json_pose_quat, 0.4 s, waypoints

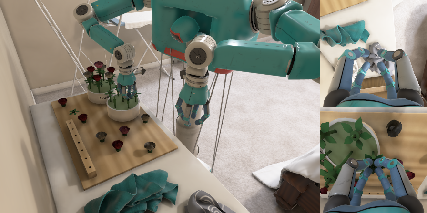R 285 -182 155, -2 0 -100, 87 50 -1, 10, tips 0 -12 122, 11 0 122, 0 11 122, -13 0 121. L 390 238 310, -1 0 -100, -97 -25 1, 26, tips 0 20 123, 20 0 123, 0 -20 123, -20 0 123. Base. Camera 849 507 723, -62 -53 -58, -67 74 4
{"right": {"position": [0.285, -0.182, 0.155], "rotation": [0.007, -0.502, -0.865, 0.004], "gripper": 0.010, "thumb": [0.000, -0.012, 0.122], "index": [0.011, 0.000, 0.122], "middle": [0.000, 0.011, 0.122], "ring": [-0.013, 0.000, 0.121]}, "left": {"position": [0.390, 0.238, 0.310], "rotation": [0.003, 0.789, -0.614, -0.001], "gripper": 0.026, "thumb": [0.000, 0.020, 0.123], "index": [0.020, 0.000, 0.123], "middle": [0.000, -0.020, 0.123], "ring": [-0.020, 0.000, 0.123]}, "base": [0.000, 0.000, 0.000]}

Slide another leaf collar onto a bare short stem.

{"right": {"position": [0.284, -0.182, 0.144], "gripper": 0.000, "thumb": [0.000, -0.010, 0.121], "index": [0.008, -0.001, 0.120], "middle": [0.001, 0.007, 0.121], "ring": [-0.010, -0.001, 0.120]}, "left": {"rotation": [0.000, 0.786, -0.618, 0.001], "gripper": 0.027}, "base": [-0.001, 0.000, -0.001]}
